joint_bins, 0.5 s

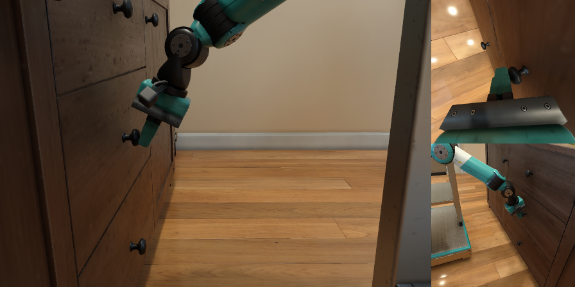R joints -68 81 48 -11 26 75, 449 555 82, -1 44 -90, 0 90 44, 0. Torso joints 340. Camera -255 419 259, 97 0 -26, 0 -100 0

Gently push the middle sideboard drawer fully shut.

133 101 190 127 92 117 109 128
